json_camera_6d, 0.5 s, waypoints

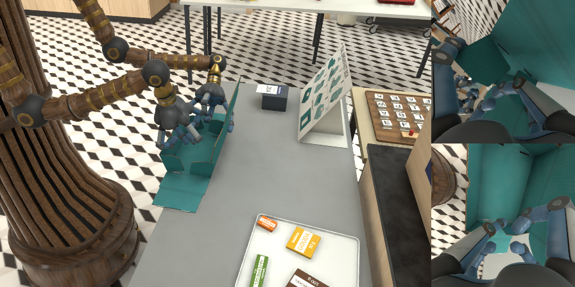R -103 -10 1210, 25 69 68, 68 38 -63, 16, tips 0 -1 179, 34 0 132, 0 34 132, -34 0 132. L -39 -70 1382, -16 94 -30, 14 32 94, 0, tips 0 -20 150, 109 2 176, 0 -35 132, -97 -1 180. Base. Camera 841, 0 -80 -60
{"right": {"position": [-0.103, -0.010, 1.210], "rotation": [0.691, -0.620, 0.370, 0.678, 0.381, -0.629], "gripper": 0.016, "thumb": [0.000, -0.001, 0.179], "index": [0.034, 0.000, 0.132], "middle": [0.000, 0.034, 0.132], "ring": [-0.034, 0.000, 0.132]}, "left": {"position": [-0.039, -0.070, 1.382], "rotation": [-0.976, -0.107, 0.187, 0.145, 0.319, 0.937], "gripper": 0.000, "thumb": [0.000, -0.020, 0.150], "index": [0.109, 0.002, 0.176], "middle": [0.000, -0.035, 0.132], "ring": [-0.097, -0.001, 0.180]}, "base": [0.000, 0.000, 0.000]}

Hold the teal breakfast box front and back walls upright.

{"right": {"position": [-0.185, 0.052, 1.136], "rotation": [0.391, -0.666, 0.635, 0.785, -0.120, -0.608], "gripper": 0.014, "thumb": [0.000, 0.000, 0.179], "index": [0.034, 0.000, 0.133], "middle": [0.000, 0.035, 0.133], "ring": [-0.034, 0.000, 0.132]}, "left": {"position": [-0.038, -0.069, 1.382], "rotation": [-0.977, -0.128, 0.170, 0.123, 0.313, 0.942], "gripper": 0.000, "thumb": [0.000, -0.021, 0.150], "index": [0.105, 0.002, 0.177], "middle": [0.000, -0.034, 0.133], "ring": [-0.088, -0.001, 0.181]}, "base": [0.000, 0.000, 0.000]}
